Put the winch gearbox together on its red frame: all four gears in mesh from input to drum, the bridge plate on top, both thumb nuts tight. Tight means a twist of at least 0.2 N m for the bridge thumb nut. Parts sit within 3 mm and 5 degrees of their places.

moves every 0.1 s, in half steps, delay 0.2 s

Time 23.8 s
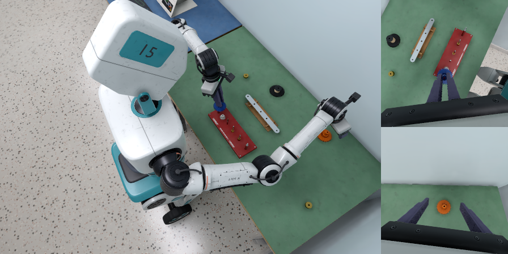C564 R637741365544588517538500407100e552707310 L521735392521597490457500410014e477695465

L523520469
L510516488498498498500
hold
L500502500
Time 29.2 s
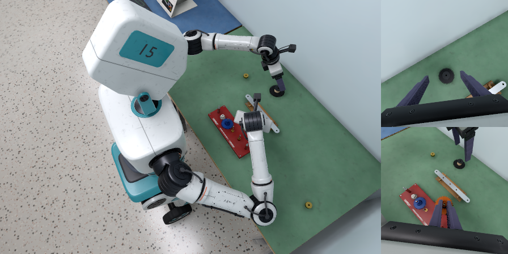C564 R550736371518588544593499464014e546718280 L593743428542590504511500401101e492694444

R460518503500490502500
R484516502
hold
hold
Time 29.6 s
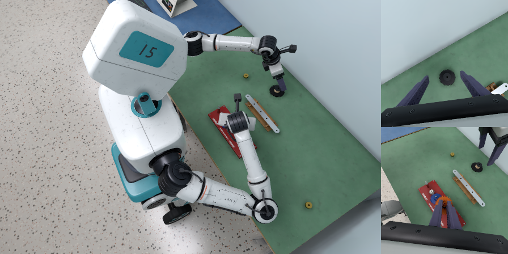C564 R535737372511588546598500478014e547718281 L593743428543590505511500401101e493694444

R500500500
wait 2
R500510500 L504524496500500500460
R498522500 L506548490500500498460
R498524500 L504564490500502500460
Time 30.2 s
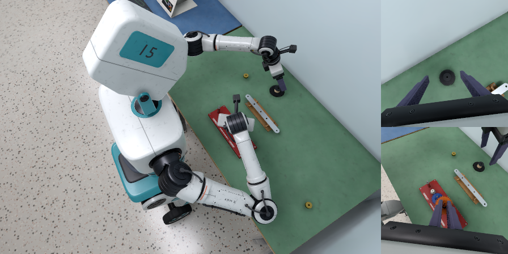C564 R534738372510588546598500478014e547718281 L593743428543590505511500401101e493694444

R500518500 L502564494500502500462
R500516500 L502552498
R500520500 L500534500
R500528500 L500516500
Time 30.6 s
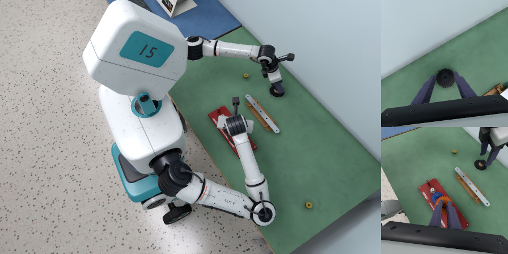C564 R534742372510588546598500478014e545721279 L594756427543590505510500401061e493700443

R500534500
R500532500
R500526500
R500520500
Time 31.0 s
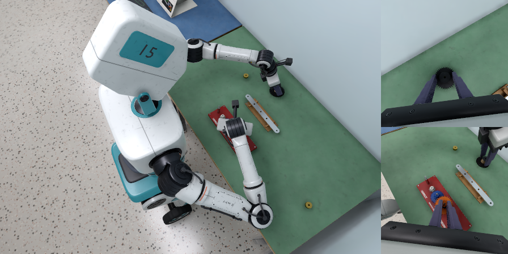C564 R534748372510588546598500478014e543723277 L595760427544590505510500401050e492702442

R500516500
hold
R500502500
hold
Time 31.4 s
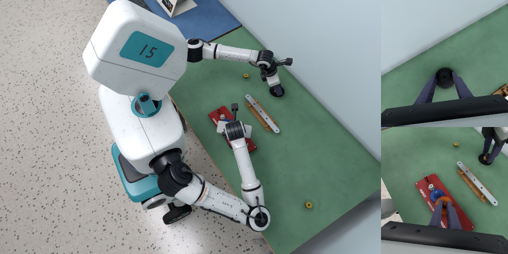C564 R534753372510588546598500478014e541725275 L595760427544590505510500401050e492702442

hold
R500500500500500500512 L500500500500500500460
L500500500500500500460
L500500500500500500460
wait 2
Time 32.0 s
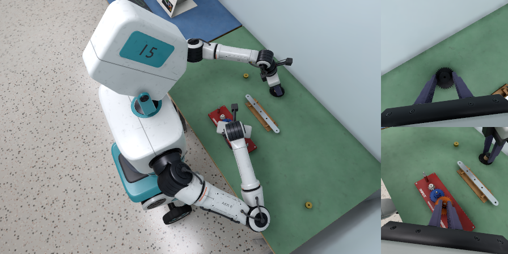C564 R534753372510588546598500478025e541725275 L595760427544590505510500401050e492702442

L500500500500500500467
hold
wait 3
R500478500
R502454500500502500540
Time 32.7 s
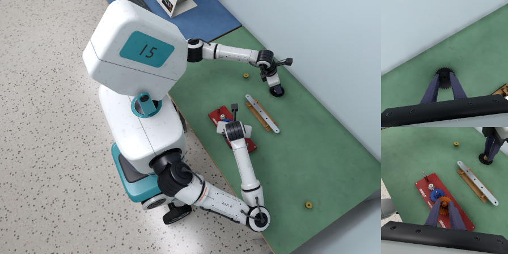C564 R534753372510588546598500478026e541725275 L595760427544590505510500401033e492702442

R514440498498512502540
R528440499496526504540
R542458497494546508540e529450531
R550480493492564510530e529434521
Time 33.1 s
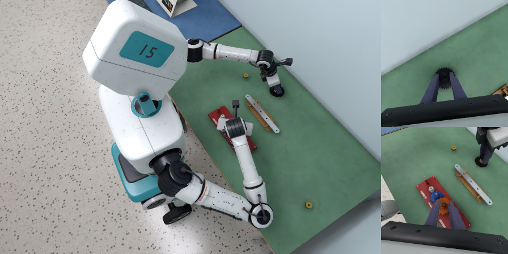C564 R535745372512588545597500474026e544722278 L595760427544590505510500401033e492702442

R558494492492572512500e526428517
R560500492492572512500e522428519
R560500492492572512500e517432524
R560500490492572510500e513434528
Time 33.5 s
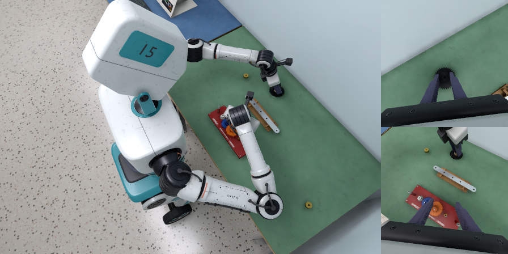C564 R546739371522592533577504436070e550709284 L595760427544590505510500401033e492702442

R564500490492572510500e511436526
R564498490492574510500e509438530
R562496492496574512500e505454532 Le500500500
R558498494500572512500e501460526
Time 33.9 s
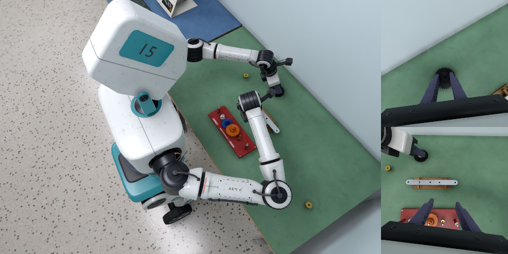C564 R559739369527595512532503405070e554695289 L595760427544590505510500401033e492702442

R552500495504572510500e501474522
R548498497508572510500e501490520 L500496500
R546498497510572510500e502500518 L498478498
R546502497510572510500e500500514 L494458492
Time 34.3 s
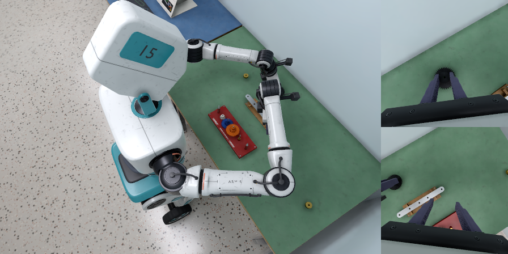C564 R572739367520598497476502403070e554686296 L595760427544590505510500401033e492702442

R548498499510570508500e500498516 L475444469500508500500
R550496499508570508500e499502520 L453448443500518500500
R550498501508572510500 L440460426500524500500
R550500501508570510500 L432474418500526502500
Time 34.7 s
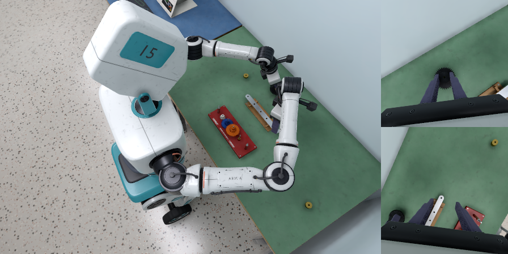C564 R582738367510599496429504430070e554686299 L592753423544590503508500400033e492700445

R542500501508554506500 L430482414500526502500
R528498501506538502500 L430482414498526502500
R514500500502520500500 L428482414498526502500
L430482414500528502500
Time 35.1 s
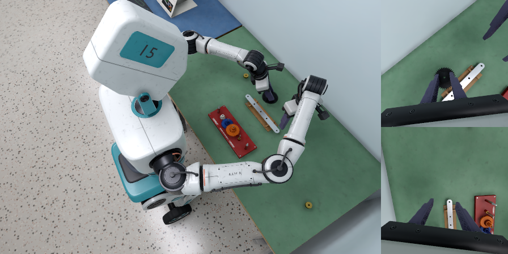C564 R593738367500600499404500473070e554686305 L578745407545589496490501401033e488699451

L430482414500528502500
L430482412500526502500
L428482414500526502500
L430482414500526502500
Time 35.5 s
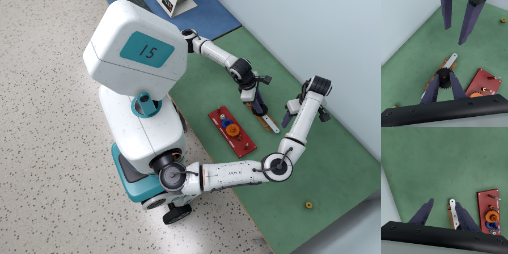C564 R594738367500600500402500481070e554686306 L563741388542590487470500405033e487699452

L430482416500526502500
L434488420498526500500
L453504443498518500500
L473518467500510502500
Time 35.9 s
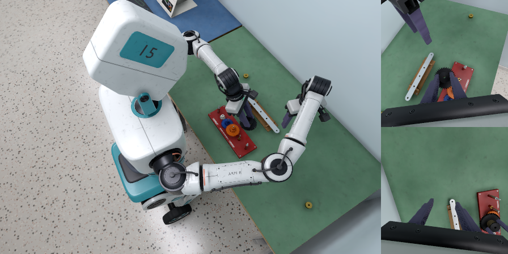C564 R594738367500600500402500481070e554686306 L548737369539590480452501412033e490697448

L488516486
hold
hold
hold
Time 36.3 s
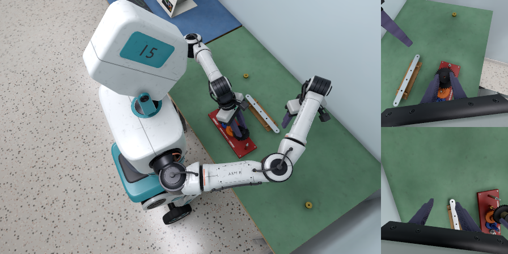C564 R595738367500600500402500481070e554686306 L541739361536590476444500417033e492698445

hold
L500510498
L500522498
L500524498
L500520500
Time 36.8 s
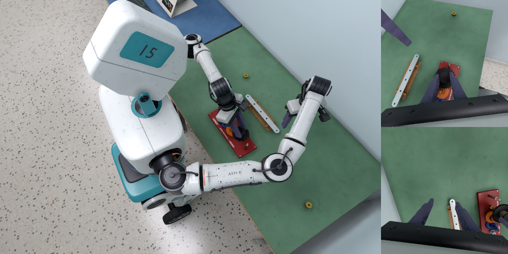C564 R594738367500600500402500481070e554686306 L541741360536590476444500417033e492699445

L500522500
L500528500
L500530500
L500528500
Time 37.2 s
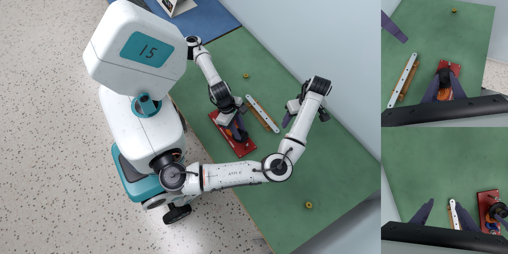C564 R594738367500600500402500481070e554686306 L541746360536590476444500417033e491702445

L500524500
L500520500
hold
hold
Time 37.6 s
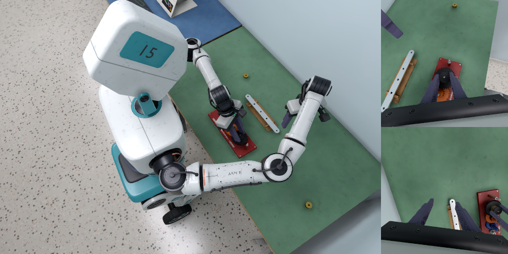C564 R594738367500600500402500481070e554686306 L541752360536590476444500417033e490705446

hold
L500500500500500500513
hold
hold
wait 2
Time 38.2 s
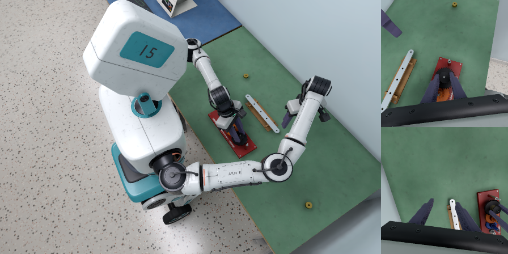C564 R594738367500600500402500481070e554686306 L541753360536590476444500417034e490706446

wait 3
L500476500
L500452502500500500540
L505438520500494502540
L509442544500486506540
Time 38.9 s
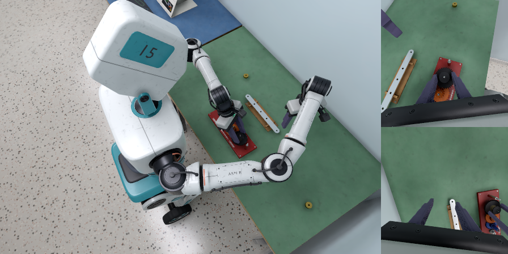C564 R594738367500600500402500481070e554686306 L541751360536590476444500417046e490705446

L514464570500476510540
L518492586500468514536
L520506597500464516500
L519508599502464516500
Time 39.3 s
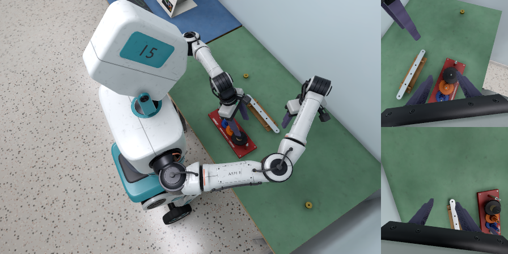C564 R594738367500600500402500481070e554686306 L543740369535591479453498412085e489698449

L519506599502466514500
R498500502 L519506599502466514500
R488502514500496500500 L519506599502464514500
R475504527500490500500 L518506596502464516500
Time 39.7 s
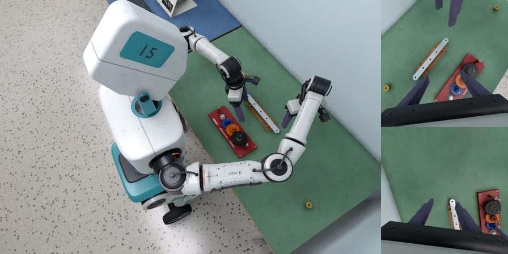C564 R594738367500600500402500481070e554686306 L547741391528595488479494403100e484698457

R459506545500484500500 L517506598500466516500
R446508561500480500500 L519506599500466514500
R440510566500478500500 L517508598502464514500
R438512566500478502500 L518508594504464514500
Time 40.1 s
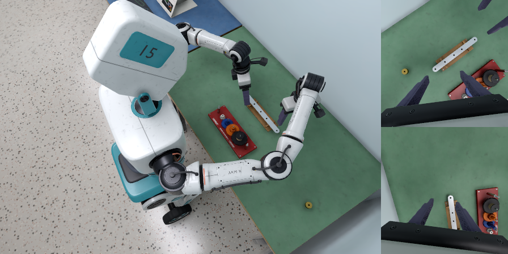C564 R589739373500600500403500475070e554686308 L551742412519598494506493400100e481696461

R440514564502476502500 L518506594502466514500
R446514559502476500500 L518506592502466514500
R461516543500484500500 L516508582502466514500
R475518527 L512510566502468512500
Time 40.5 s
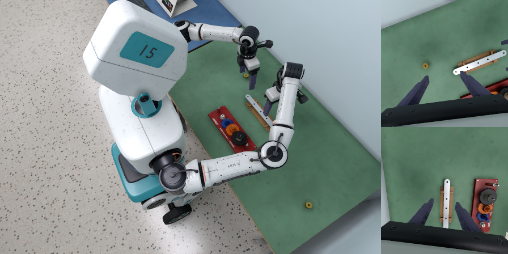C564 R576741387500600500409500458070e553688317 L555744433509600498533495406100e480694461

R490512514 L511518552502480508500
L509522538502492502500
R500500500 L505516520
L502506506
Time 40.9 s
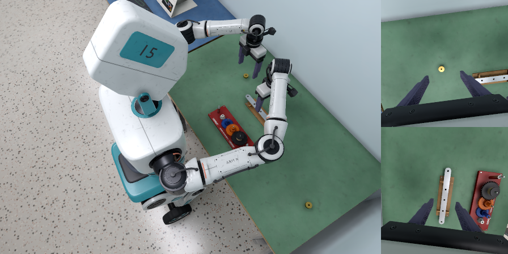C564 R570745394500600500412500452070e551689322 L557746449500600499553499415100e484692458

hold
hold
hold
R500516500500498500470
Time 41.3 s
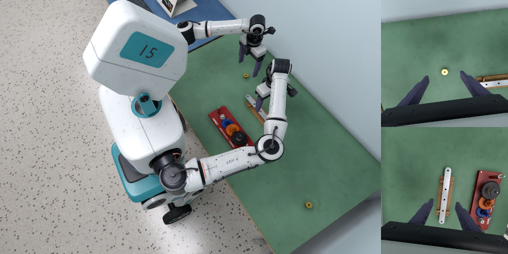C564 R570745394500600500412500452070e551689322 L558748451500600499553499415100e484693458

R500532498
R500550498500498500500
R502556498500496500500
R502554498
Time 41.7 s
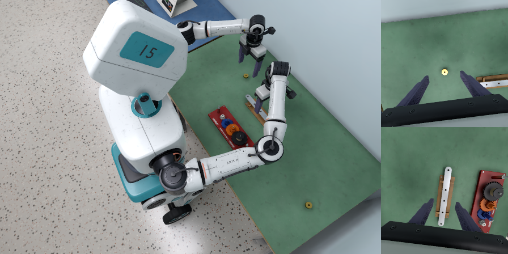C564 R570749394500600500413500451060e551691322 L558749451500600500553500415100e484693458

R500542500
R500530500
R500522500
R500512500
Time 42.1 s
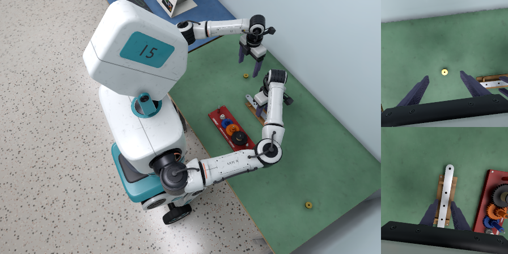C564 R570760394500600500414500450040e551696321 L558749451500600500553499415100e484693458

R500504500
hold
hold
R500500500500500500460
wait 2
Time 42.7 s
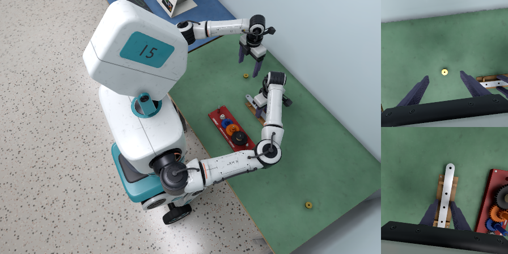C564 R570762394500600500414500450040e551698321 L558748451500600500553499415100e484693458

hold
hold
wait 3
R500478500
R498454500
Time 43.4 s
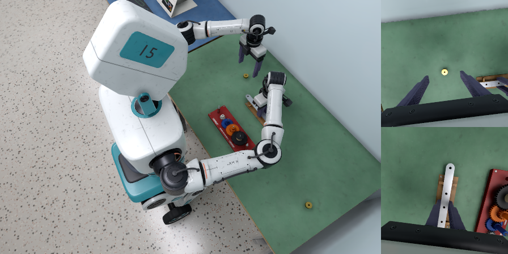C564 R570762394500600500414500450023e551698321 L558748451500600499553499415100e484693458

R488436494500490500500
R480434489500478500500
R478452487500456500500
R478474487500438500500
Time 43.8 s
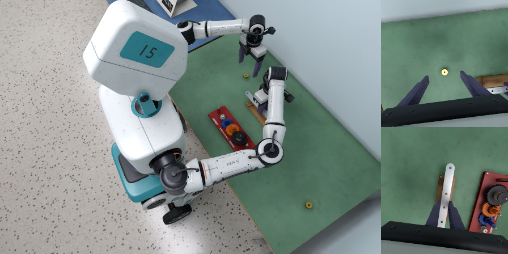C564 R569752393500600500416500445023e552694320 L558749451500600499553499415100e484693458

R476486487500430500500
R476488487500428500500
R474490485500428500500
R472492485498428500500
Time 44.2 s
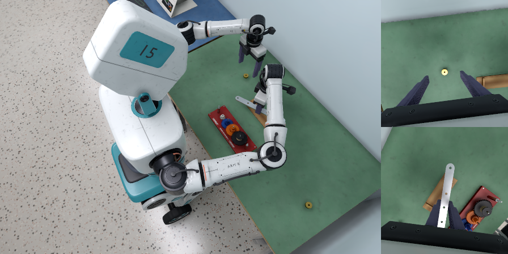C564 R564746390501600501450501414023e553691317 L558749451500600499553499415100e484693458

R470494483498428502500
R468494483500428502500
R470496483500428500500
R470496483500428500500
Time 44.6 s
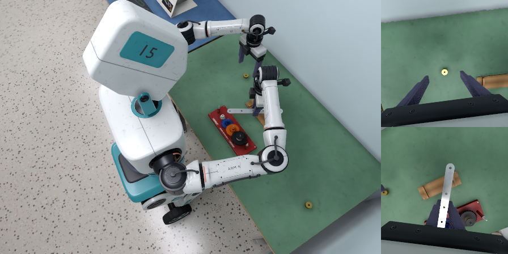C564 R557745387500600500502500400023e553690313 L558749451500600499553499415100e484693458

R468494485500428502500
R470494485500428502500
R470494483500426500500
R470494483500426500500
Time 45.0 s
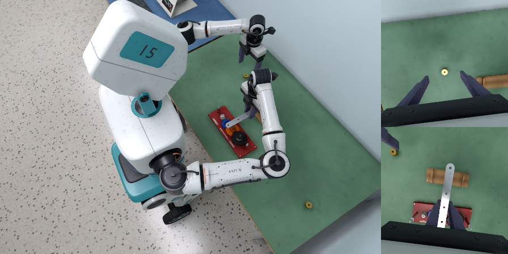C564 R551743383500600501554501416023e554690310 L558749451500600499553499415100e484693458

R470494483500428500500
R470494485500428500500e500484490
R468494485498428500500e500472488
R468492483498428500500
